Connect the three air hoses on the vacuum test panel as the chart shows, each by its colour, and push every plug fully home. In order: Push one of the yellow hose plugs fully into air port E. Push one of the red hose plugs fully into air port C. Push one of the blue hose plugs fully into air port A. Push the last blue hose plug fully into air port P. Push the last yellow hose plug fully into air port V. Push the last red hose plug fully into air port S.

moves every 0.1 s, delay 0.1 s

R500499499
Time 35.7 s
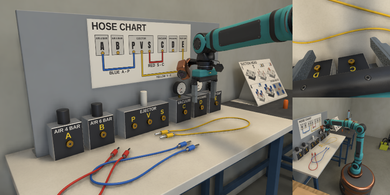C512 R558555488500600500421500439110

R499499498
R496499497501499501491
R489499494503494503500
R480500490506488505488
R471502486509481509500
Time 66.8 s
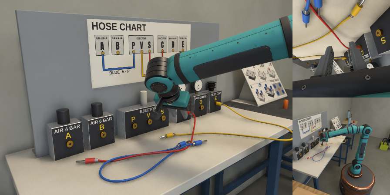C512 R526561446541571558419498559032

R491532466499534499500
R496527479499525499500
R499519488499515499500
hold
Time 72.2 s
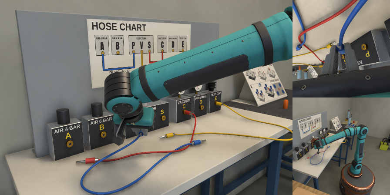C512 R487566423511570570401501514015

R419506464499459501500
R420511468499459501500
R422515473500459501500
R431517481500462501500
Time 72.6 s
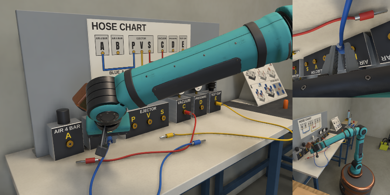C512 R462568412481571568404501472015

R442518489500467502500
R460514496499476502500
R476510500499485501500
R489505502
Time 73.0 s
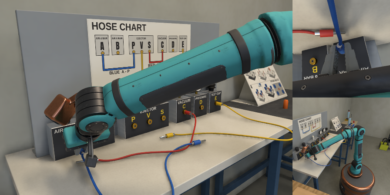C512 R444574408459571557419501441015

hold
hold
hold
hold
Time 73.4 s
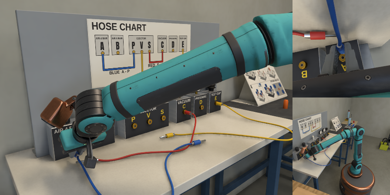C512 R442574409457571556421500439015

R501497502500500501500
R502496504
R502494507
R501494509
R499495511
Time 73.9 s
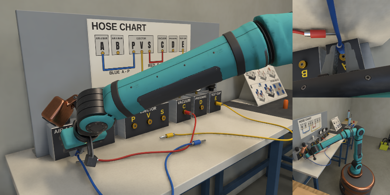C512 R442573410457571556421500439015

R496496512
R494497512501500500500
R492498512
R491498513
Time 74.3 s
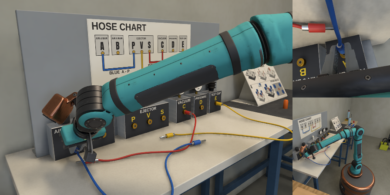C512 R441573414457570556421500439015

R490499515
R489499516
R489499516
R490499515
